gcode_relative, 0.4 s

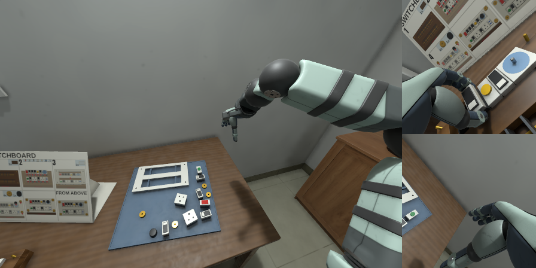R 512 -231 1127, 0 0 -100, 100 0 0, 81, tips 13 -10 103, 18 89 104, 3 90 105, -11 90 102. L 393 674 846, 10 -8 -99, -99 6 -10, 39, tips 12 -14 104, 20 -65 106, 5 -65 105, -8 -36 47. Base. Camera 139 -20 1413, 78 -21 -59, -26 -97 0

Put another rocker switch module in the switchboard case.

T2 G91 G1 X3.5 Y0.0 Z-5.4 A0.5 B4.8 C0.4 S23.9
